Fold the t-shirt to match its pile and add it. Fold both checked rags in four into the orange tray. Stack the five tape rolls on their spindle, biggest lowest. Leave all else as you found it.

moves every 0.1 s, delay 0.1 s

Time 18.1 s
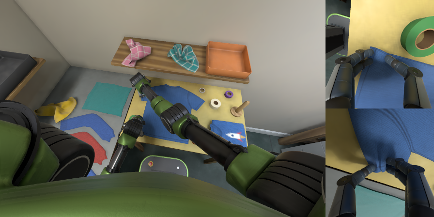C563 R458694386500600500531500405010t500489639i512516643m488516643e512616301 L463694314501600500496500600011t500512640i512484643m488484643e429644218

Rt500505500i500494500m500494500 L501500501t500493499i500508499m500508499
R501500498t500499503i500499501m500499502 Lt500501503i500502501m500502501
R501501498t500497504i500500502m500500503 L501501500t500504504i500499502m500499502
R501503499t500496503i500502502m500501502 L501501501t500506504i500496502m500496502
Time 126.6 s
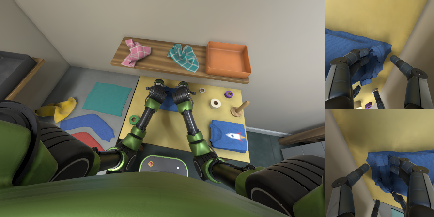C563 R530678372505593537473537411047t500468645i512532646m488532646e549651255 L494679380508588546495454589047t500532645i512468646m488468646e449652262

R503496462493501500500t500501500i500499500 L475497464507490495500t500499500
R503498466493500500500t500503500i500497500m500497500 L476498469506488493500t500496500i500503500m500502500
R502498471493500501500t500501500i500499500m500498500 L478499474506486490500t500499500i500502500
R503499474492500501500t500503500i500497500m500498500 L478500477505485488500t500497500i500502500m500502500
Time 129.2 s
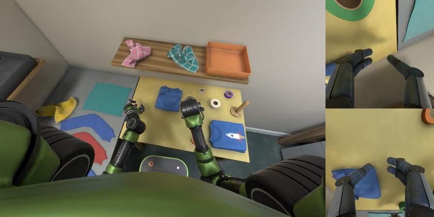C563 R535675336502600506473507404033t500474645i512525646m488524646e555650239 L457676351509571570424459551033t500526645i512476646m488476646e432643224

R500466499e499472502 L500466499e500472500
R500467499e499472502 L500467499e500472500
R500470499e500472501 L501470499e500472500
R500471499e500472500 L501471499e500472500
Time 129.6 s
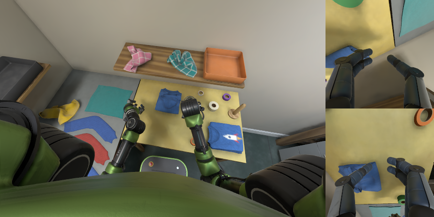C562 R539678337502600506474507404033t500474645i512525646m488524646e559654240 L460678352508571570424459550033t500526645i512476646m488476646e436647224

R500472499e500472500 L501472499e500472500
R500472499e500472500 L500472499e500472500
R500473499e500472500 L500472500e500472500
R500476499e501472498 L500476500e500472500
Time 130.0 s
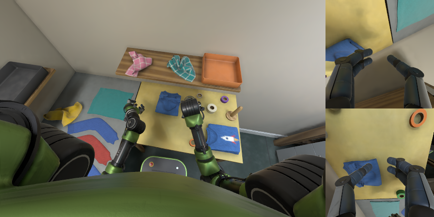C563 R539676337502600506472507404033t500474645i512525646m488524646e558652240 L461676353509571570425459551033t500526645i512476646m488476646e435645225

R500483499e501477497 L500483499e500477500
L500491499
hold
hold
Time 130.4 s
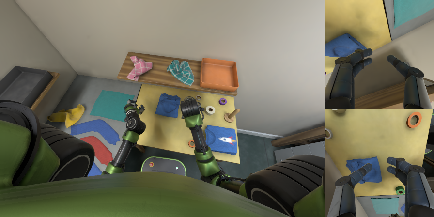C562 R542678332502600506473507404033t500474645i512525646m488524646e561654235 L463679348509571570424459551033t500526645i512476646m488476646e438647220

hold
L500499499499493493500
L500499499498485485500
L500499499497474474500
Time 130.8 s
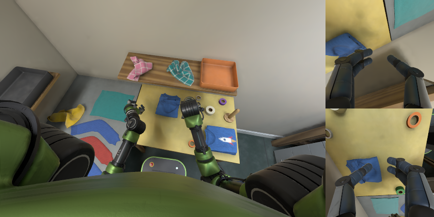C563 R542679332502600506473507404033t500474645i512525646m488524646e561654235 L463679348509571570419464547033t500526645i512476646m488476646e438648221

L501499499496465465500
L501499500495458458500
L501499499494454455500
L500499499493453453500
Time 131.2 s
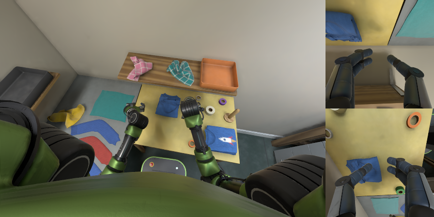C562 R542679333502600506473507404033t500474645i512525646m488524646e561654235 L463679348509570571400505508033t500526645i512476646m488476646e441651229

L500499499493452452500
L500499499493452452500
L500499499493452452500
L500498499493452452500
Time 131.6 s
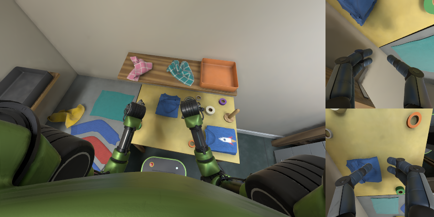C563 R542679332502600506473507404033t500474645i512525646m488524646e561654235 L463679348509570571427553457033t500526645i512476646m488476646e447653236

L500499499493452452500
L500498499493452451500
L500499499493452451500
L500499499494452451500
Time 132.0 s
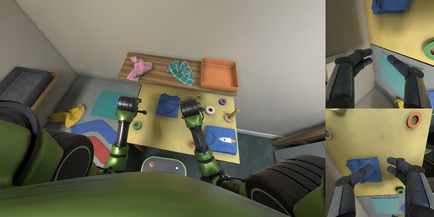C563 R542679332502600506473507404033t500474645i512525646m488524646e561654235 L463679348509570571503571429033t500526645i512476646m488476646e450653239

L500499499494452451500
L500499498494452451500
L500499498494453451500
L500499498494455454500
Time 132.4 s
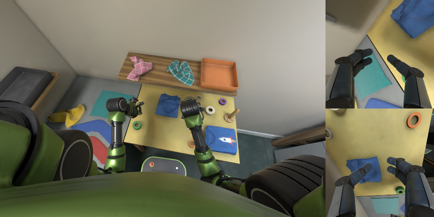C563 R542679332502600506473507404033t500474645i512525646m488524646e561654235 L463679348509570571564550442033t500526645i512476646m488476646e452653235

R500500499 L501499498495459458500
R500501499 L502500498495470470500
R500502500500499500500 L504501497496481482500
R499504500 L506502496495488490500
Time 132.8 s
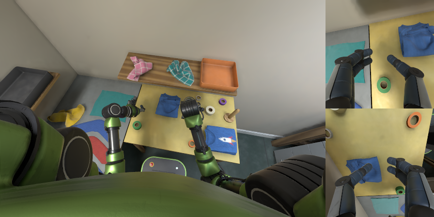C563 R542679332502600506473507404033t500474645i512525646m488524646e561654235 L464679348509572569594517471033t500526645i512476646m488476646e455652230

R499506500 L510504495493489493500
R498509500500499500500 L512505494491487493500
R497511500500498500500 L515507494489485493500
R496512501 L516508494488484492500
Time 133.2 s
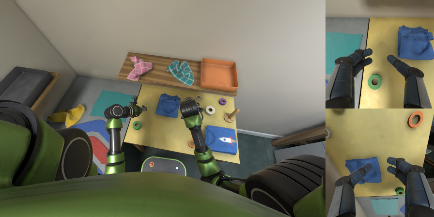C563 R541682333502600506475506403033t500474645i512525646m488524646e561654235 L468682346505578562599506486033t500526645i512476646m488476646e453652229

R496513501501498500500 L517508495488484491500
R496513502501498500500 L516509495488484491500
R496513502 L516509496487484491500
R496513502500498500500 L516510496487483491500
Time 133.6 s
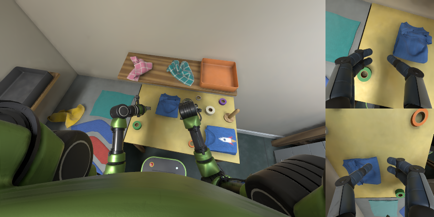C563 R540686334502600507476507403033t500474645i512525646m488524646e562654234 L472685345502585552600496502033t500526645i512476646m488476646e451652230

R496513502500498500500 L516510497487483491500
R495513502500498501500 L516511498487483491500
R495514503501498501500 L515512498487483491500
R495514503501498501500 L515512498488483491500
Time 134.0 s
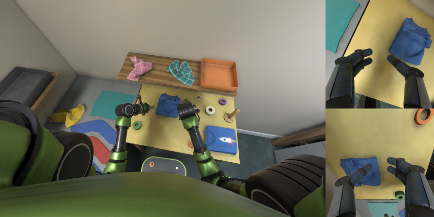C563 R538691335501600507479507403033t500474645i512525646m488524646e562654234 L478689344502593538596488524033t500526645i512476646m488476646e449652233

R495515503500498500500 L515513498488483491500
R493517504500498500500 L518516500488483492500
R491520506500498501500 L520520502488482494500
R490522507501497501500 L522524505488481495500
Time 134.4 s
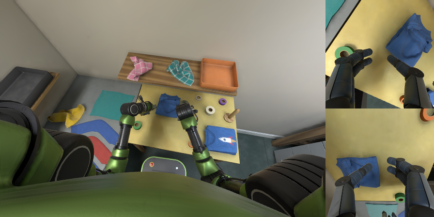C563 R536696336501600507481507402033t500474645i512525646m488524646e561654235 L482694344504596527589485542033t500526645i512476646m488476646e449653237

R489523509 L523526508488481495500
R489523509501497501500 L523527510489481495500
R488523509 L522527511489481495500
R489523509500497502500 L520526511489481495500
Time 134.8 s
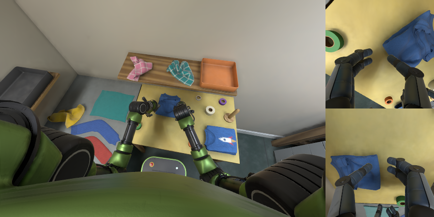C563 R533704340500600507483507402033t500474645i512525646m488524646e560654238 L490703347504599515577487562033t500526645i512476646m488476646e449654245

R490522509500497502500 L518525511488481495500
R492520509 L515523512489481495500
R494520509501498501500 L513522512491482496500
R495521510501499501500 L511523511494485497500
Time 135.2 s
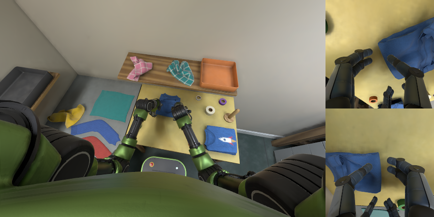C563 R530711343498600507486507401033t500474645i512525646m488524646e559654241 L495711350508600503562493578033t500526645i512476646m488476646e452654253

R496523510501500501500 L509524510498488498500
R497519510 L507520509500490499500
R498514507500501500500 L505514506501492499500
R499508505
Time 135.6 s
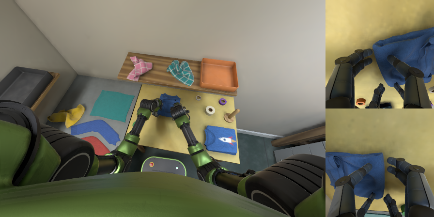C563 R529718346498600507486507401033t500474645i512525646m488524646e558654244 L498718353510600502551493586033t500525645i512476646m488476646e453654256

hold
L501500500
hold
hold
hold
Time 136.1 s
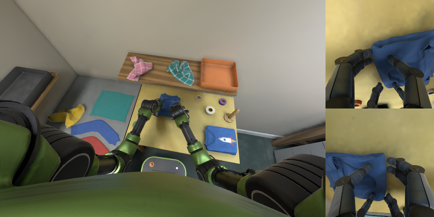C563 R529719347498600507485507401033t500474645i512525646m488524646e557654245 L498718354510599503550493586032t500525645i512476646m488476646e453654257

R500499499501500500500m500501500 L500500499501500500500m500499500
R500499499502500500500t500499500i500501500 L500500498502499500500t500501500i500499500
R499500499503501500500 L501500496503499499500
R498500500504501500500t500498500i500502500m500502500 L502500495504499499500t500503500i500498500m500498500
R498500500505501499500 L502501495505499498500t500502500
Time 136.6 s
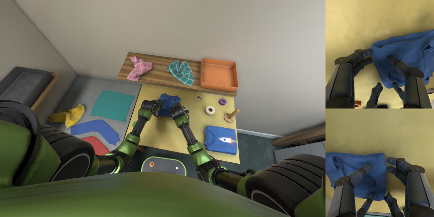C563 R528719347498600509485509402034t500474645i512525646m488525646e558654244 L498719353510599505549491587034t500526645i512475646m488475646e453654255

R498501500506500499500 L502502495506499498500
R499502500507500499500 L501503496506499498500
R499503499507500499500 L501503497506499497500
R500504498507500499500 L500504497506499497500
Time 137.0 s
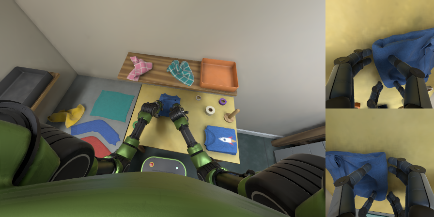C563 R528719347499599517485516403037t500472645i512527646m488526646e558654242 L499719352513599512548484586037t500528645i512474646m488473646e451654251

R500505498506500499500 L499504498505499497500
R500504498 L499504498504500498500
R500503499503500500500 L500503499503500499500
hold
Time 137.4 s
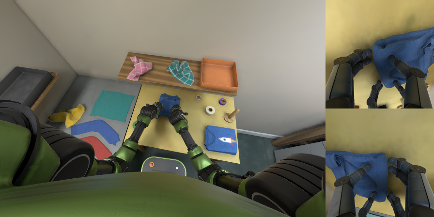C563 R528721347500598522485521403037t500472645i512527646m488526646e559654240 L499721352515598516547479586037t500528645i512474646m488473646e450654249

hold
L500500499
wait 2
R500500499
L500500499
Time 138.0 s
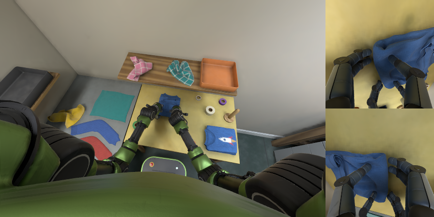C563 R528721347500597523485522404037t500472645i512527646m488526646e559654240 L499721352515597517547477585037t500528645i512474646m488473646e450654249

R500501499
R500502500 L500501499
R500502500
R500502500
Rt500501500i500499500m500499500 L500500500t500498500i500501500m500501500
